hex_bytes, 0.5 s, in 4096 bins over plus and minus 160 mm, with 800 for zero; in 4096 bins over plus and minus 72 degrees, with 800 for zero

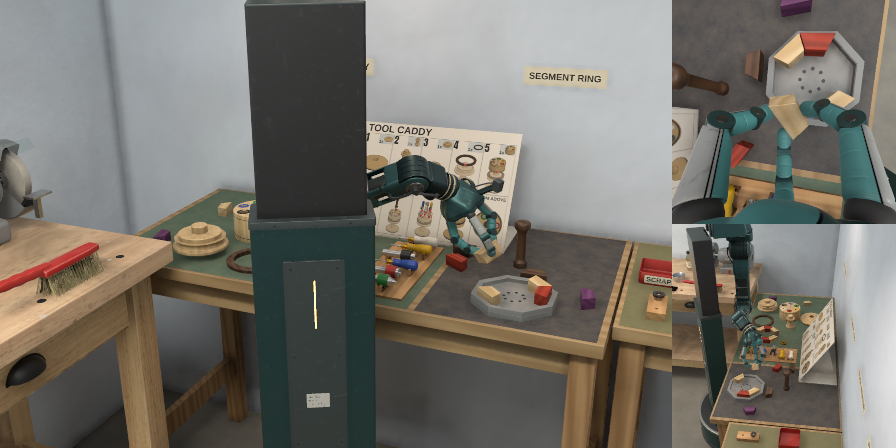R 309 656 1594, 49 87 -4, -68 35 -64, 32, tips 0 -22 152, 26 15 152, -19 11 152. Base. Camera 760, -1 35 94, 100 2 0

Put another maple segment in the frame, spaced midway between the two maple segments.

8837639926475F26F1E208007FF8077F47F47F98188017FE800800800
